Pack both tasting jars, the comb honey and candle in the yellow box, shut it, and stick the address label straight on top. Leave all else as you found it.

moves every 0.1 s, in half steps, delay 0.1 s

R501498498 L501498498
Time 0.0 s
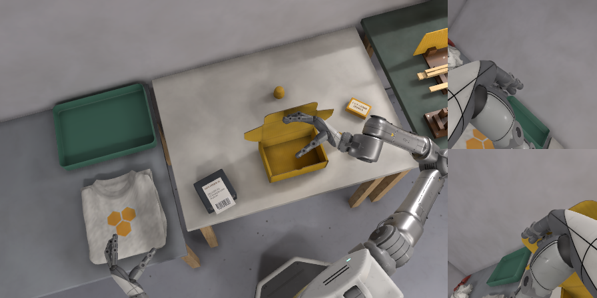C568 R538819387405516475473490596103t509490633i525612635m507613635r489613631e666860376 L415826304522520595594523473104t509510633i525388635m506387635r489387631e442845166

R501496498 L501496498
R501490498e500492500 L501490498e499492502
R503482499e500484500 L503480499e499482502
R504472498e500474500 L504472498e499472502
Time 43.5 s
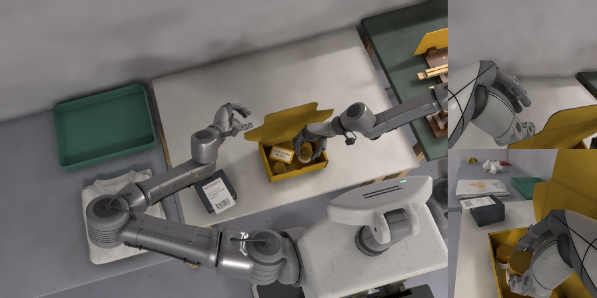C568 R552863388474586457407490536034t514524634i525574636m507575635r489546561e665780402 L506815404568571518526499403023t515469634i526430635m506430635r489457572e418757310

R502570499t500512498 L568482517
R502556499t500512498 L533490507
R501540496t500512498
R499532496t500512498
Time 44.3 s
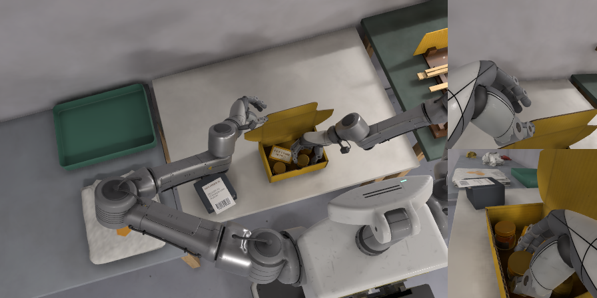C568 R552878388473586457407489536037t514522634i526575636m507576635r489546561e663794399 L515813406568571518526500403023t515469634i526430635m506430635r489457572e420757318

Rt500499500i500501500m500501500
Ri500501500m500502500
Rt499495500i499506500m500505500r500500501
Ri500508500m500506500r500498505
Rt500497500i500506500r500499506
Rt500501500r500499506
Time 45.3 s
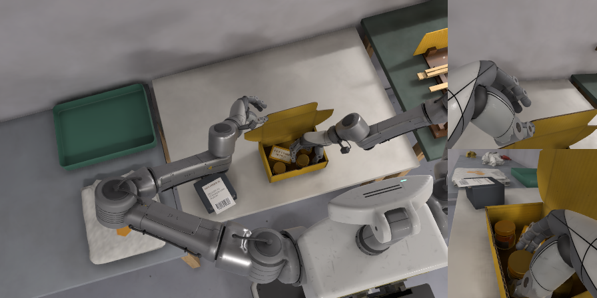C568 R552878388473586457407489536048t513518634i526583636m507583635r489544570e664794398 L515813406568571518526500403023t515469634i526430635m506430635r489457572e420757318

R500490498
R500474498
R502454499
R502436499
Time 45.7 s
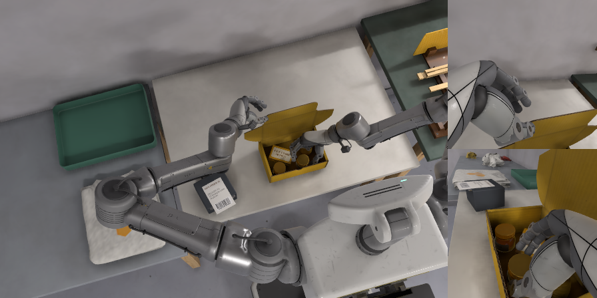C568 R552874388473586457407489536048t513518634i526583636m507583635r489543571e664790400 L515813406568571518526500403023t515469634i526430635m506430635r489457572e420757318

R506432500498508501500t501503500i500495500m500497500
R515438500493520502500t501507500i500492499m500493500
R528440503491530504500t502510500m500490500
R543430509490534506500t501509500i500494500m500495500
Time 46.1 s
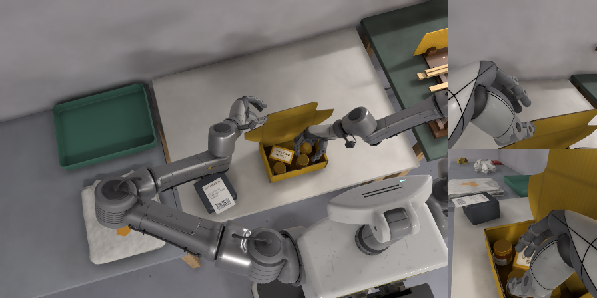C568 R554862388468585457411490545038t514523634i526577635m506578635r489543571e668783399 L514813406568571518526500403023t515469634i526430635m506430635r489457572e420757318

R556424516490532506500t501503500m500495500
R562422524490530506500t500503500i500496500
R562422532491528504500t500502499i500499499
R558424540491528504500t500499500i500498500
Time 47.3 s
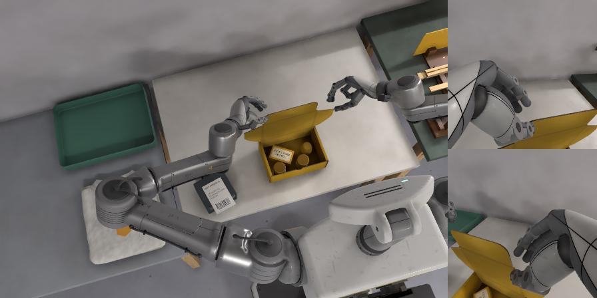C568 R570815417435572475462498592022t515532634i526570635m506570635r490543571e693754382 L515813406568571518526500403023t515469634i526430635m506430635r489457572e420757318

R444484508493528502500t500499500
R471494499
hold
hold
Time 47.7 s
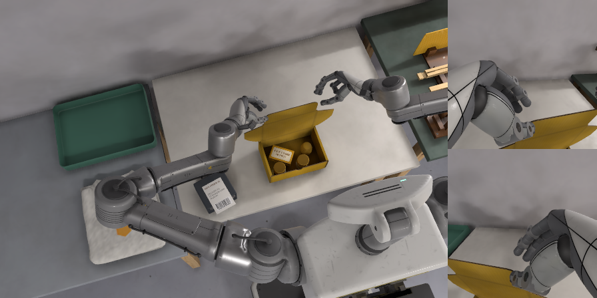C568 R562813419432571481474501597024t515531634i526571636m506571635r489543572e688757388 L514813406568571518526500403023t515469634i526430635m506430635r489457572e420757318

hold
hold
hold
R497500497 L499500498
R497498497
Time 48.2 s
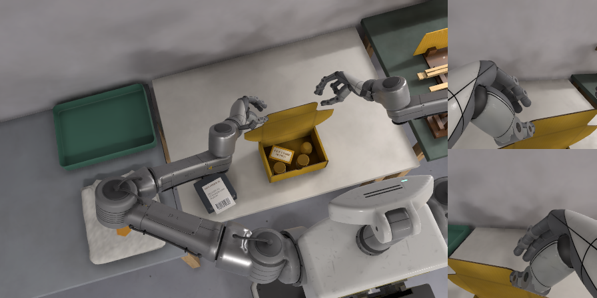C568 R562813419432571481474500596024t515531634i526571636m506571635r489543572e688757388 L515813406568571518526500403023t515469634i526430635m506430635r489457572e420757318

R499498498 L499498498
hold
hold
R485514492 L516514502
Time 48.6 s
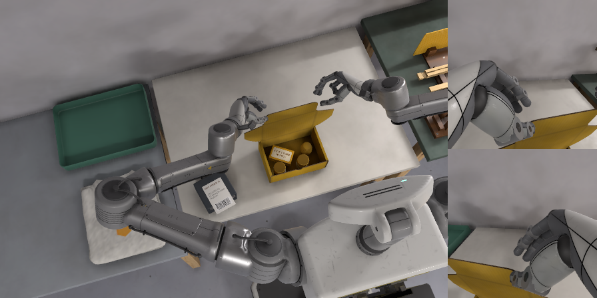C568 R562813419432571481474500596024t515531634i526571636m506571635r489543572e687757388 L514813406568571518526500403023t515469634i526430635m506430635r489457572e420757318

R470530488 L531530506
R468534490 L535534507
R471530493t500501500i500497499m500499500 L529528507t500498500i500501500m500502500
R474526489t501504500i500494499m500496500 L526526503t501495500i500504500m500505500
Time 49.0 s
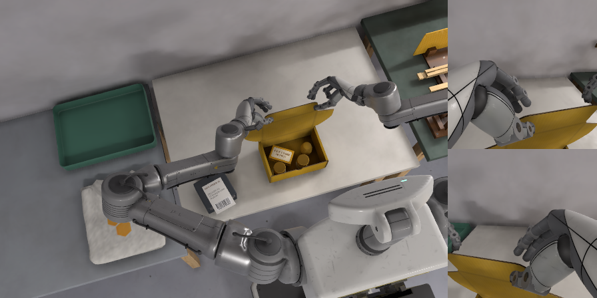C568 R556820417432571481474500596023t515531634i526570635m506571635r489543572e682764392 L520819408568571518526500403023t515469634i526430635m506430635r489457572e422764324

R476522488i500495500 L525522500i500504500
R485512492i500497500m500495500 L516514500t501495500i500505500m500505500
Rt500503500i500496500m500496500 Lt501496500i500505500m500505500
Ri500496500m500495500 Lt501496500i500505500m500505500
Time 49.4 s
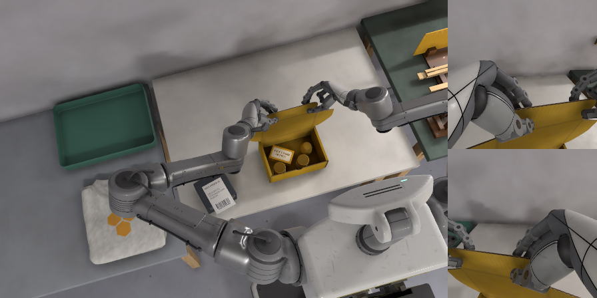C568 R553823416432571481474500596013t516535634i526564635m506565635r489543572e679768394 L524823409568571518526500403011t516463634i526435635m506437635r489457572e424769327

Rt500503500i500496500m500495500 Lt501496500i500505500m500505500
Rt500503500i500496500m500495500 Lt501496500i500505500m500505500
R501500496502500500500t500503500i500496500m500495500 L500498498502500500500t501496500i500505500m500505500
R501500496514500503500t500503500i500496500m500495500e503520497 L501498496512500503500t501496500i500505500m500502500e500516498
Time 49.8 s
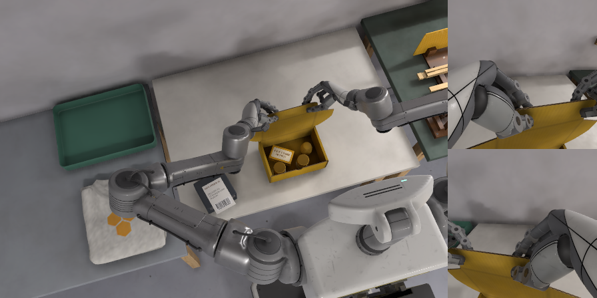C568 R553823416432571482474500596004t517539634i526559635m506559635r489543572e680769394 L524823409568571519526501403001t517459635i526441636m506442636r489457572e424769327

R501500494523500506500t500503500i500495500m500496500 L501500494523500506500t500496498i499502499m500502498r500500499
R502502492531500508500t501503501m501500500 L504502493531500508500t501489496i498503498m500504497r500500497
R503502488534500511500t500502499i499498499m500499499 L503504488535500509500t502483493i498506496m500507496
R501506488536500511500t501508497i498495498m500496498r500500498 L503506488537500509500t502483494i498507497r500500497e502568478
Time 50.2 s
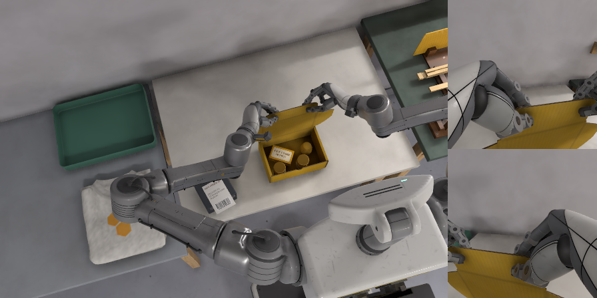C568 R553823416429570494474483595001t517540635i527558636m507557636r489543572e681775393 L524823408565570530526517405000t517458634i525442635m507444635r489456570e424775325

R502508486536500511500t501514494i497492496m499493496r500500497 L503508488537500509500t501485494i498509497r500500497e504566478
R501510490531500508500t501515494i497490495m499493496r500500497 L502510492531500508500t501485495r500500497e505558481
R500510492525500506500t501514495i497489496m499493497r500500497 L501510494525500506500t501486495i498510496r500500497e504550483
R501510494521500507500t501513496i498488496r500500497 L501512496523500506500t501486495i498511496r500499497e506544485
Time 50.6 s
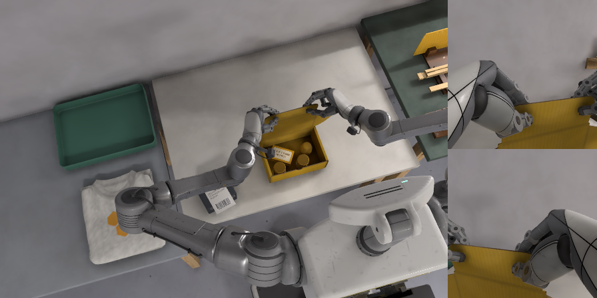C568 R553824415424564511476457587000t517543633i525559636m506555634r489544568e683791387 L524823407560564548523543413000t517456633i525440636m507444634r489456566e424790320

R501512494521500507500t500512496i498487495r500500497 L501514496521500505500t501487495r500499497
R500514494521500505500t500512496m500492496r500500497e500540484 L501516494521500505500t501487495r500499497
R500516492521500505500t500512496r500501497e500536485 L501518494521500505500t500487495i498512495r500499497
R501518490521498505500t500512496r500501497 L502520492521500505500t500487495
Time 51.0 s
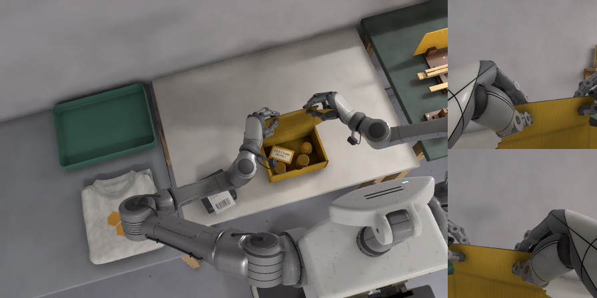C568 R553824414422559520479445581000t517544633i527559636m507556635r489544565e684797384 L525824406558559556522556420000t518456633i526440636m507443635r489455562e425795318

R501520490523498506500t500512496r500501497 L502522492521500505500t500488495r500499498
R502524486529500507500t500512496r500501498 L502524490527500507500t500487495i497510496r500499499e512542485
R503530482533500508500t500512496i496489496r500501498 L503530486532500510500t500486495i498508497e516544486
R503536482529498507500t500513495i497490496r500502499 L503536486529500509500t501486495
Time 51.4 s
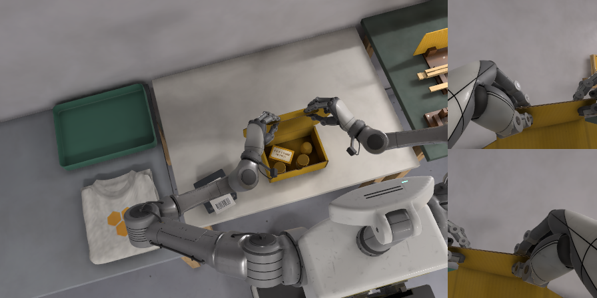C568 R554828412419549532483427566000t517543634i526557635m508558636r489545561e684807379 L525828404555549568518572434000t517457634i525443635m507443635r489454560e428806313

R502538486519498505500t500513495m498489495 L502538490521500505500t501485495
R501538490512498503500t500513495i498492497m498489495e489520493 L501538494514500503500t501484494i498505498m499508496
R500538494508500502500t501514495i498493497m498489495e490516498 L500536498508500502500t501483494i499503499
R499536496506498501500t501515495i498495498 L500532500506502501500t501483494
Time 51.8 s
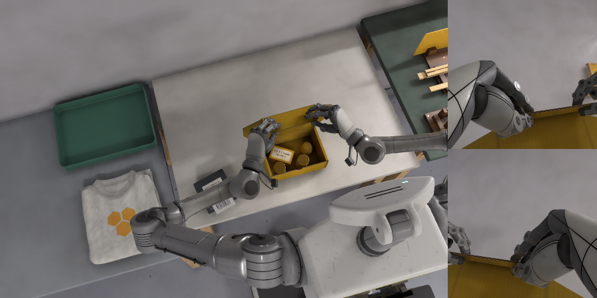C568 R555834410417541537486419557001t517542634i526555635m508563637r489547560e683812376 L525834402553541574516581444001t517458634i525444634m508438636r489454560e430812311

R497532497502498499500t500511496i499495498m499488495 L500528500t501488496i499502499m498510497
R497524497t500503499i499498499m500493498 L502520499t500496499i499502499m499506498
R498514493t500499500i500499499m500495498 L503510495t500501500i500501499m499504498
R500504484t500498500m499495498 L505502487t500501500m499504498
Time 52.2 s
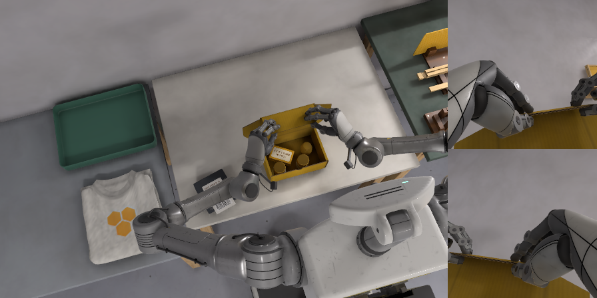C568 R555836410417539539486417554006t517541634i526558636m509568638r489547560e682814376 L525837402553539575515583446006t517460635i525443635m509433637r489454560e431813311

R502496478492500498500t500499500i500499499m498495498 L507494481494500500500i500500499
R506488475492500498500t500499500i499500500m499496499 L504486476494500500500t500499499i500499500m499503499
R510482476493498496500t500498500i499502500m499497498 L501480473492500498500t500501499i500497500m500501499
R518474478495498497500t499494500i500509500m499501498r500499503 L495472470492500498500t499506500i500492501m500497499r500501503
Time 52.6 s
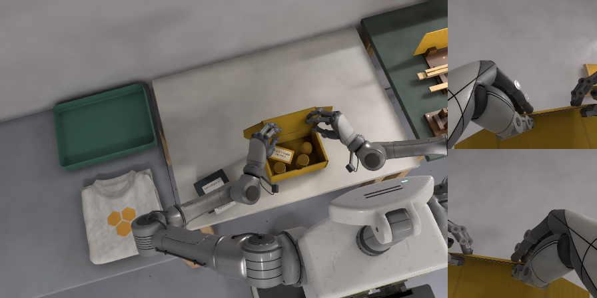C568 R556835406417541537485419557007t517539634i526558635m508567638r489547560e684814374 L526835398553542574515581443006t517461634i525443634m508435636r489454560e430813309

R526468478494500499500t499491500i500516500m499505497r500497506 L490468466494500499500t498510500i500488501m499492499r500502506e478470482
R540460479490500498500t499492500i500516499m498507497r500497507 L476458463492500498500t499508500i500489501m499494499r500503507
R553458487486500497500t499496500i500507500m499504499r500498507e549436488 L459456465488500497500t499504500m499497500r500502507
R561488512479500495500i500500501m500501500e549428488 L436480477479500495500r500500505
